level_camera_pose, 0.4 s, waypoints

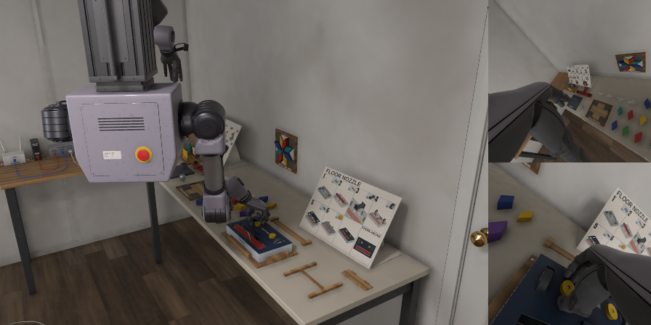R 37 899 1680, 1 100 0, 93 -1 38, 33, tips 15 22 124, 23 71 126, 5 71 125, -11 40 66, -27 38 59. L -298 299 1845, 0 100 0, -1 0 -100, 96, tips 15 12 123, 26 -105 124, 5 -106 125, -16 -106 122, -40 -102 103. Base. Camera 967, -1 35 94, 100 2 0
R509725670501600500593499538033t500500500i500500500m500500500r500500500l500500500 L426575711500600500499500400096t500500500i500500500m500500500r500500500l500500500 B500500500

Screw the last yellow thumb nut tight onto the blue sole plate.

R509725670500600501527499596033
